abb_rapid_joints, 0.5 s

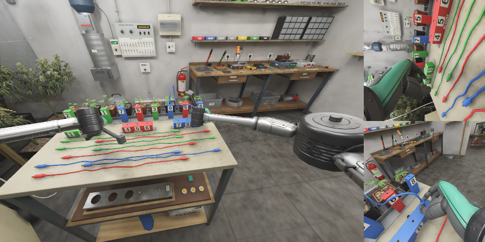R joints 93 21 -102 74 -150 66 -27, 727 -83 69, 65 34 -68, 47 -88 0, 4, tips 14 35 123, 15 62 125, 7 45 63, -10 43 56, -22 42 51. L joints 110 66 -112 116 34 -85 41, 530 381 105, 1 71 -71, -100 1 0, 12, tips 15 -28 124, 16 -66 125, 6 -44 74, -10 -40 66, -21 -39 59. Torso joints 241. Base. Head 0 28. Camera 148 1 449, 81 0 -58, 0 -100 0
T_ROB_R: MoveAbsJ [93.3,21.1,-102.4,73.8,-150.0,66.4,-26.9], vmax, fine, tool0;
T_ROB_R: g_MoveTo 3.8;
T_ROB_R: Set_thumb [13.6,34.7,123.1];
T_ROB_R: Set_index [15.5,62.1,125.3];
T_ROB_R: Set_middle [6.8,44.9,62.8];
T_ROB_R: Set_ring [-10.0,43.4,55.7];
T_ROB_R: Set_little [-21.9,41.7,51.0];
T_ROB_L: MoveAbsJ [109.6,66.0,-111.6,115.8,33.8,-84.8,41.4], vmax, fine, tool0;
T_ROB_L: g_MoveTo 12.4;
T_ROB_L: Set_thumb [15.2,-27.6,124.0];
T_ROB_L: Set_index [15.5,-66.2,125.2];
T_ROB_L: Set_middle [6.4,-43.6,74.1];
T_ROB_L: Set_ring [-9.7,-39.8,66.1];
T_ROB_L: Set_little [-21.4,-39.2,59.5];
Set_torso [241.0];
Set_base [0.0,0.0,0.0];
Set_head [-0.1,28.2];

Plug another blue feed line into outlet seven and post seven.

T_ROB_R: MoveAbsJ [96.7,28.6,-101.9,87.0,-149.2,72.3,-26.5], vmax, fine, tool0;
T_ROB_R: g_MoveTo 11.2;
T_ROB_R: Set_thumb [14.6,28.7,124.1];
T_ROB_R: Set_index [15.5,66.1,125.3];
T_ROB_R: Set_middle [5.8,43.9,70.8];
T_ROB_R: Set_ring [-9.9,41.9,62.4];
T_ROB_R: Set_little [-21.7,39.2,56.4];
T_ROB_L: MoveAbsJ [108.1,71.9,-112.2,116.2,30.8,-80.2,39.0], vmax, fine, tool0;
T_ROB_L: g_MoveTo 11.8;
T_ROB_L: Set_thumb [15.4,-27.9,124.0];
T_ROB_L: Set_index [15.6,-65.9,125.0];
T_ROB_L: Set_middle [6.4,-43.0,73.9];
T_ROB_L: Set_ring [-9.7,-39.8,66.2];
T_ROB_L: Set_little [-21.2,-39.2,59.7];
Set_torso [242.7];
